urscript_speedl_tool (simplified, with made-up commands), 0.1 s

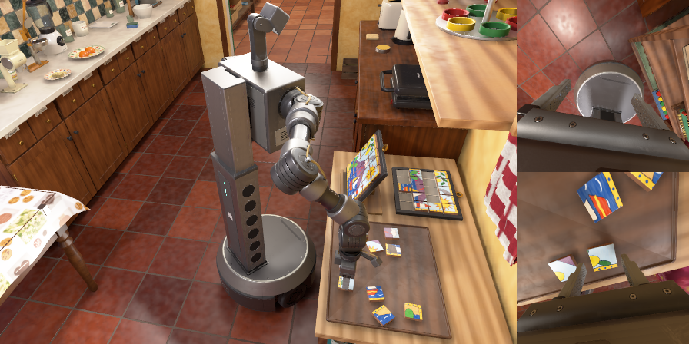R 222 1057 725, 0 100 0, -29 0 -96, 63. L 107 1182 1566, 0 100 0, 55 0 -84, 110. Base. Camera 1826, -5 63 78, 100 7 0

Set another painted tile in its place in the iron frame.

right: speedl(in_tool([-0.001, 0.001, 0.038, 0.00, 0.00, 0.00]), a=5)
right: rq_move(109)
left: speedl(in_tool([0.000, 0.000, 0.000, 0.00, 0.00, 0.00]), a=5)
left: rq_move(0)
set_base([0.000, 0.000, 0.00])
